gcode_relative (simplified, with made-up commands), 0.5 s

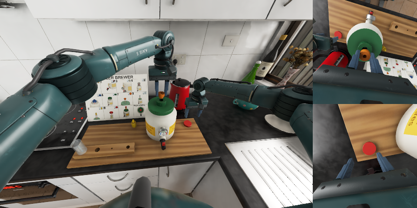R 555 -281 89, 1 0 -100, 1 100 0, 69. L 528 -79 278, 0 1 -100, 1 100 1, 29. Base. Camera 115 -10 533, 79 -9 -61, -11 -99 0

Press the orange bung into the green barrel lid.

T2 G91 G1 X-1.4 Y-0.4 Z-17.1 A0.0 B0.0 C0.0 S15.0
